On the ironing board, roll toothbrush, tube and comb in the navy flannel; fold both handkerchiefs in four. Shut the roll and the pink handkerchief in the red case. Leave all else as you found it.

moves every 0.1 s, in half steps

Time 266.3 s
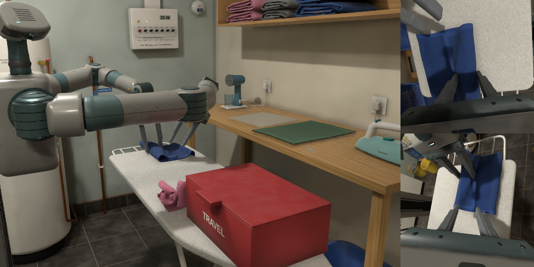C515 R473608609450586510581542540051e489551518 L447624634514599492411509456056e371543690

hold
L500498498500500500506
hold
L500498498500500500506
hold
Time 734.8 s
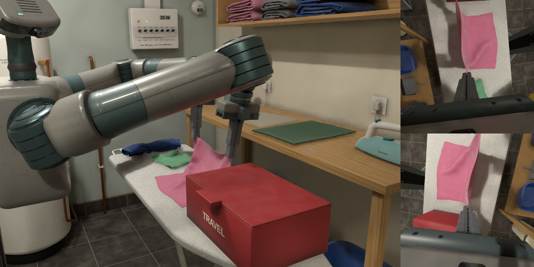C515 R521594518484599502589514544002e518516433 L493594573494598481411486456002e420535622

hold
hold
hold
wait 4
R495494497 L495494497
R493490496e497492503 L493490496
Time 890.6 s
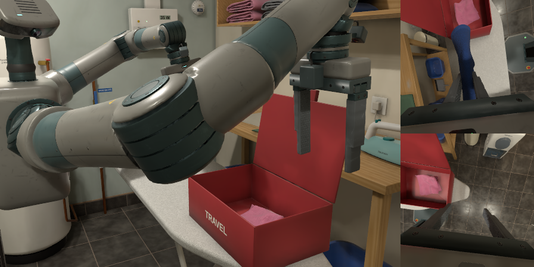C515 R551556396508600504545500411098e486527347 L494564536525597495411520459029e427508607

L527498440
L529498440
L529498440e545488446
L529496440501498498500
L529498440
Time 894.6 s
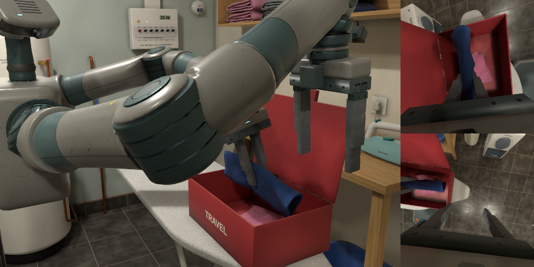C515 R551556396508600504545500411098e486527347 L534593461528596497413524457029e467523534

L496530501
hold
hold
L498500500
hold
hold
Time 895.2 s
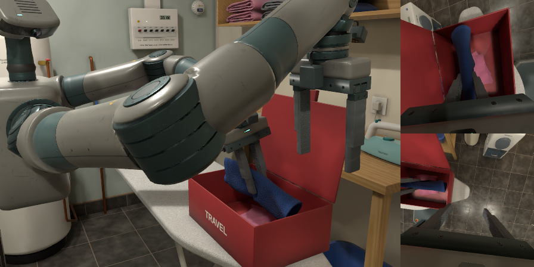C515 R551556396508600504545500411098e486527347 L534597461528596497413524457029e467525534

hold
L496500501
L497504503e501502494
L497512503e501506496
L499518502e501510496
L499524502
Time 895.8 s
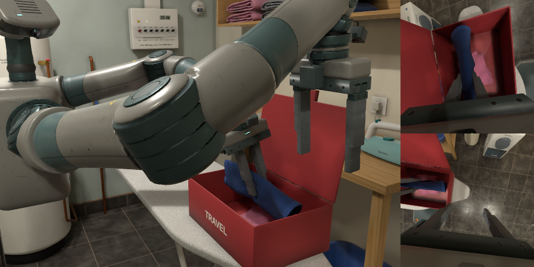C515 R551556396508600504545500411098e486527347 L534599461528596497413524457029e467525534

L497528503
L496530501498502500500
L496532501
L496534501
L496534501
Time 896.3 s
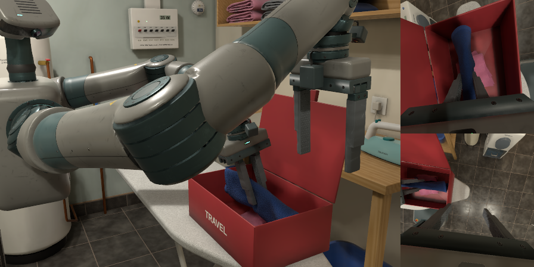C515 R551556396508600504545500411098e486527347 L534605461528596496413524457029e468529534

L494534499499500502500
L491532498
L491530498
L491526498499500502500
L492520500
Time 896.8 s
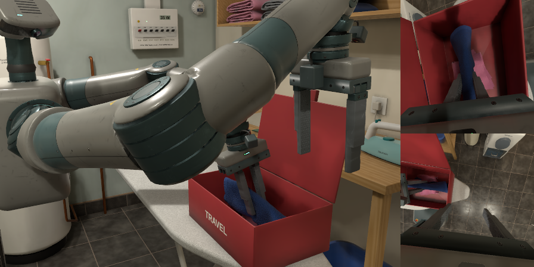C515 R551556396508600504545500411098e486527347 L533612461527596495412522457029e469533534

L492514500499500502500
L494508499
hold
hold
hold
hold
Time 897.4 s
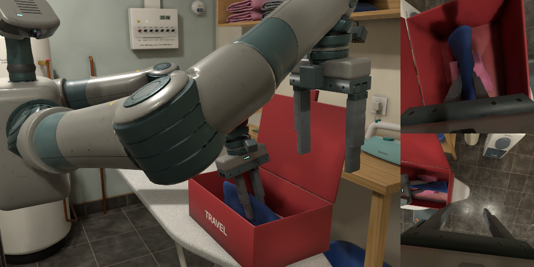C515 R551556396508600504545500411098e486527347 L533615460525597495412521457029e469535534

L496498501
L496500501
L496502501499498502500
L494504499
L494506499
L491508498499500502500
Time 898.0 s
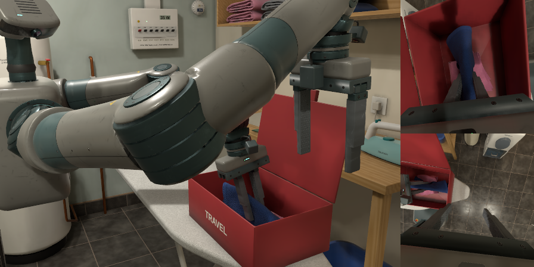C515 R551556396508600504545500411098e486527347 L532616460524597494412520456029e469536534

L491510498499500502500
L491510498499500504500
L494510499499500504500
L494510499
L494510499499500502500
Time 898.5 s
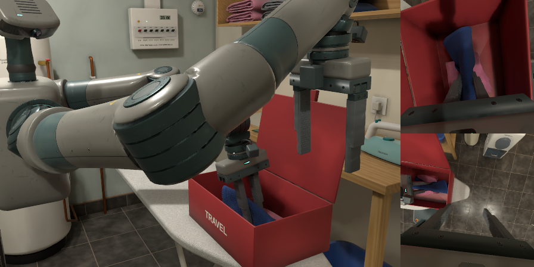C515 R551556396508600504545500411098e486527347 L531618460522597494412517456029e469538534

L494508499499500502500
L494506499
hold
L494502499
hold
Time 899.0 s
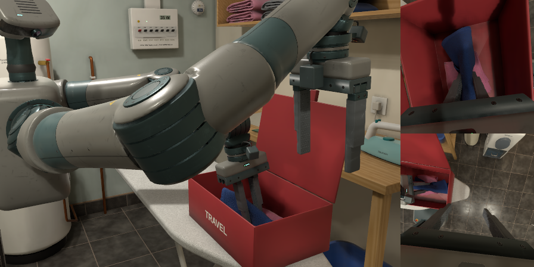C515 R551556396508600504545500411098e486527347 L531620459521598493412516456029e469539534

hold
hold
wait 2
L498498500499500502509
L498496500497500503522
L498494500
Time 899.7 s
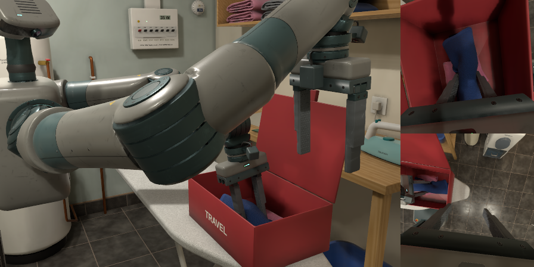C515 R551556396508600504545500411098e486527347 L531620459520598493411515456051e470539534

L496492501497500503510
hold
L497494503499500502510
L499494502
L499492502499500502500
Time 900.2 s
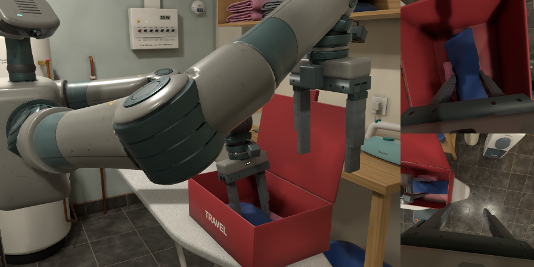C515 R550556396508600504545500411098e486527347 L531619459518598491411513456072e470539535

hold
hold
L496492501
L496484501
L496472501
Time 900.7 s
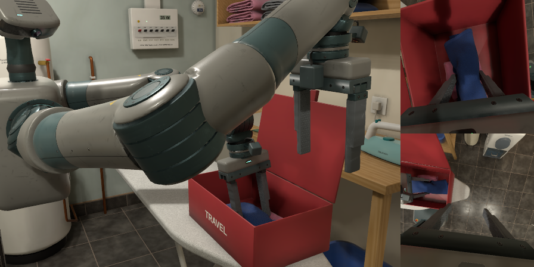C515 R551556396508600504545500411098e486527347 L531618459517598491411512456072e470539535

L496462501500500500503
L496452501
L495446503
L495442503
L495440503
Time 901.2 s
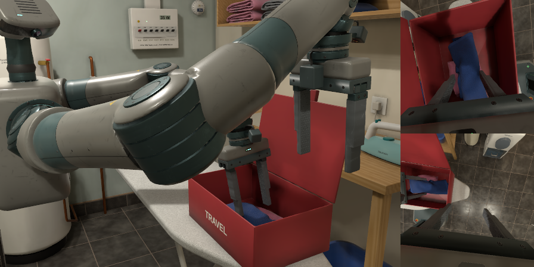C515 R551556396508600504545500411098e486527347 L530609460517598491411512456075e469534535

L493438504
L491438506502500500500
L490438509
L488438511501500498500
L489440513
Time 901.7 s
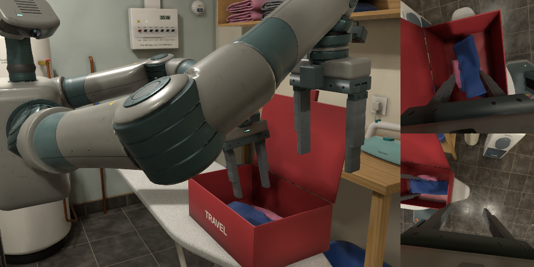C515 R551556396508600504545500411098e486527347 L529597461518598491411512456075e467527536

L487440513
L485442516
L486442518
L486448518
L487452515
